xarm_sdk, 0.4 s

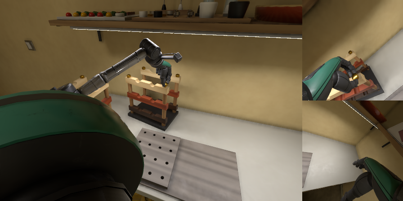R 464 -92 423, 0 0 -100, 100 0 0, 96, tips 15 -12 123, 21 106 124, 4 106 125, -13 107 122, -28 104 102. L 471 564 302, 7 4 -100, -89 -46 -8, 14, tips 16 -32 124, 24 -63 125, 6 -60 124, -10 -43 56, -22 -41 51. Base. Head 56 33. Camera 58 74 616, 47 69 -55, 82 -57 -1
right.set_servo_cartesian([464.2, -91.9, 423.2, -179.9, -0.1, 90.0])
right.set_gripper_position(850)
right.move_thumb(14.9, -12.0, 123.1)
right.move_index(21.1, 105.6, 124.2)
right.move_middle(3.9, 106.3, 125.3)
right.move_ring(-12.5, 106.7, 121.6)
right.move_little(-28.1, 104.4, 102.2)
left.set_servo_cartesian([471.5, 564.1, 302.3, -175.4, 0.2, -62.7])
left.set_gripper_position(127)
left.move_thumb(16.3, -32.1, 124.0)
left.move_index(23.9, -62.6, 125.2)
left.move_middle(5.8, -60.3, 124.2)
left.move_ring(-10.1, -43.4, 55.6)
left.move_little(-21.8, -41.5, 50.8)
base.move(0.0, 0.0, 0.0)
head.move(55.5, 32.6)

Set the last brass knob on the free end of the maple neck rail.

right.set_servo_cartesian([464.1, -92.0, 423.2, -179.9, -0.1, 90.0])
left.set_servo_cartesian([472.5, 564.0, 294.6, -175.4, 0.2, -62.7])
left.set_gripper_position(3)
left.move_thumb(18.4, -47.0, 119.5)
left.move_index(22.2, -53.3, 122.2)
left.move_middle(5.8, -54.9, 122.1)
left.move_ring(-10.3, -43.7, 55.4)
left.move_little(-21.1, -40.6, 51.6)
base.move(0.1, -0.1, 0.0)
